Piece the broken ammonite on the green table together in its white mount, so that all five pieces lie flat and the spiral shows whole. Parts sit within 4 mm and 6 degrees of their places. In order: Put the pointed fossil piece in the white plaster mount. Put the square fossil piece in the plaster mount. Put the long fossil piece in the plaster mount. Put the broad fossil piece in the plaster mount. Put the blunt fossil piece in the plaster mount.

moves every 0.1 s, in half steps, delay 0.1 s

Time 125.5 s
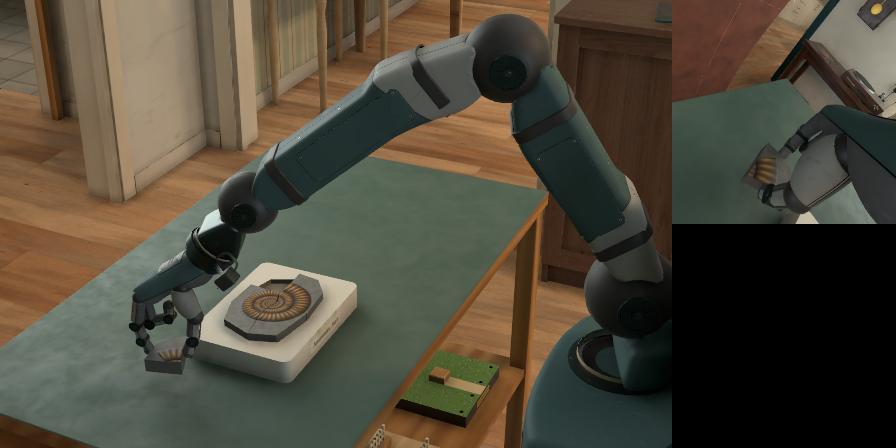C528 R443705556498600495402499518024t516520624i515572626m506545562e549606549

R567470598500522500500
R574476605502524501500
R578482610502526501500
R577488612500526500500
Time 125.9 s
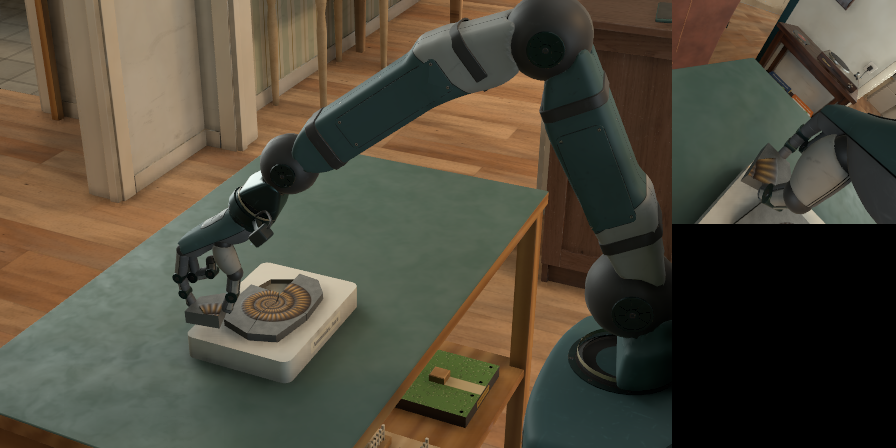C528 R457699576496600495406498534024t516520624i515572626m506545562e562601552

R571496606500526500500
R563504596500524500500
R547514573501518498500
R532520548501510498500
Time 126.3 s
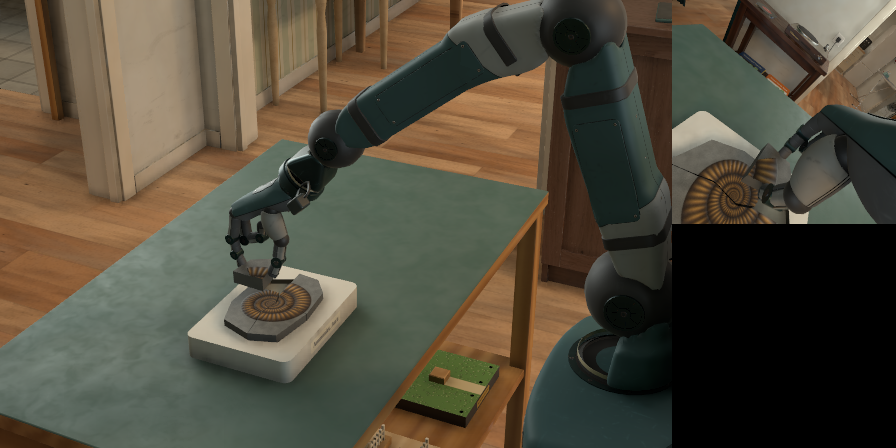C528 R471699595495600496414498551024t516520624i515572626m506545562e567600554

R517516526
hold
R504500505502500501500
R502500504
